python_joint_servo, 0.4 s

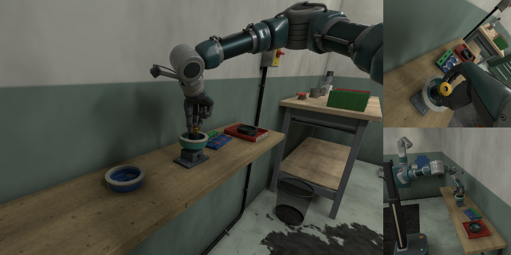R joints 114 36 -122 103 77 -95 133, 566 -202 972, 0 -1 -100, 33 -94 1, 38, tips 14 20 125, 24 73 125, 7 73 125, -10 43 56, -22 41 51. Torso joints 669. Base. Camera 166 260 1165, 63 -71 -31, -74 -67 5
arm.servo_j([1.994, 0.630, -2.124, 1.795, 1.348, -1.662, 2.323])
arm.gripper.move(0.038)
arm.move_thumb(0.014, 0.020, 0.125)
arm.move_index(0.024, 0.073, 0.125)
arm.move_middle(0.007, 0.073, 0.125)
arm.move_ring(-0.010, 0.043, 0.056)
arm.move_little(-0.022, 0.041, 0.051)
torso.move(0.669)
base.move(0.000, 0.000, 0.000)

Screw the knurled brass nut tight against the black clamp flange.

arm.servo_j([2.061, 0.907, -2.168, 2.012, 1.071, -1.191, 1.567])
arm.move_thumb(0.015, 0.021, 0.125)
arm.move_ring(-0.010, 0.039, 0.064)
arm.move_little(-0.021, 0.040, 0.058)
